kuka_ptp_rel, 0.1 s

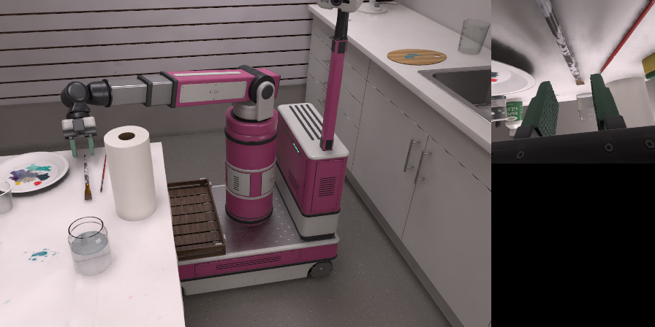R joints -25 101 72 108 38 -86 -69, 570 416 54, -6 64 -76, -99 -11 -1, 39. Camera 356 1716 803, -19 -82 -54, -98 21 2

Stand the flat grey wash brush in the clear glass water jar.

PTP_REL {A1 0.00, A2 -0.52, A3 -0.8, A4 -0.8, A5 0.03, A6 0.41, A7 -0.32}
